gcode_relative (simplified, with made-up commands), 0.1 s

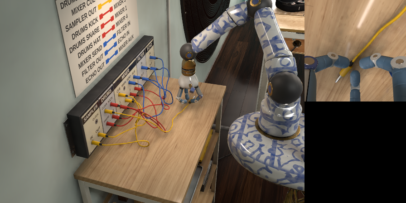R 454 -162 21, 0 1 -100, 100 -4 0, 19, tips 0 -20 132, 14 8 132, -15 8 132. Base. Camera 90 1079 896, 33 -76 -56, -93 -37 -5

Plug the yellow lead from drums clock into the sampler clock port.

G91 G1 X0.4 Y1.1 Z-5.5 A0.0 B0.0 C0.0 S15.4
M100 (thumb) 0.0 -0.9 1.2
M100 (index) 2.8 1.8 2.3
M100 (middle) -2.3 1.7 2.3
